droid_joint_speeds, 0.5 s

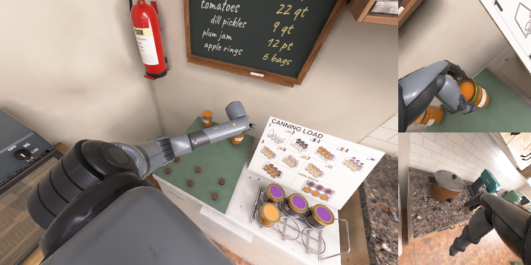R joints 75 134 -76 115 -90 57 -140, 429 -499 443, 2 -1 -100, 82 -57 2, 96, tips 17 -13 122, 29 106 123, 6 107 125, -18 107 121. L joints 29 30 -30 78 17 -61 40, 684 246 129, -1 0 -100, -99 -12 1, 64, tips 17 -6 123, 27 -86 125, 6 -88 124, -14 -43 56. Torso joints 838. Base. Camera 110 52 740, 51 43 -75, 65 -76 0

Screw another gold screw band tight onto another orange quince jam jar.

[0.00, 0.00, 0.00, 0.00, 0.00, 0.00, 0.00, 0.00, 0.000, 0.000, 0.000, 0.000, 0.000, 0.000, 0.000, 0.000, 0.000, 0.000, 0.000, 0.000, -0.28, -0.26, 0.17, 0.22, -0.79, -0.84, 1.22, 0.48, 0.000, 0.000, 0.000, 0.000, 0.000, 0.000, 0.000, 0.000, 0.000, 0.000, 0.000, 0.000, 0.000, 0.000, 0.000, 0.000]
